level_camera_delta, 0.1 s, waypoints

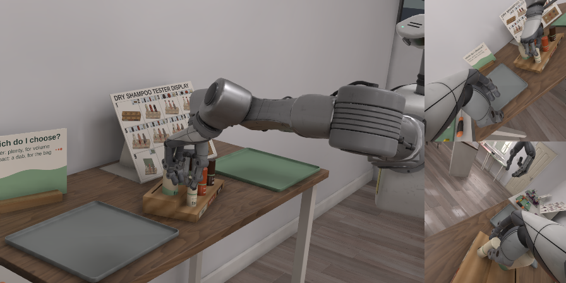R -12 559 1492, -1 100 -1, -31 -1 -95, 18, tips 16 33 134, 27 67 135, 6 67 135, -11 47 60. L -26 445 1186, 1 100 0, 77 -1 -64, 31, tips 15 -27 134, 26 -74 135, 7 -74 135, -11 -44 71. Base. Camera 1497, 2 28 96, 100 -7 0

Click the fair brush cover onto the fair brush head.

R500495500501500499485t501530489i497485495m500486494r500500500 L501499500500500500501t500501500m500499500r500500499 B500499500
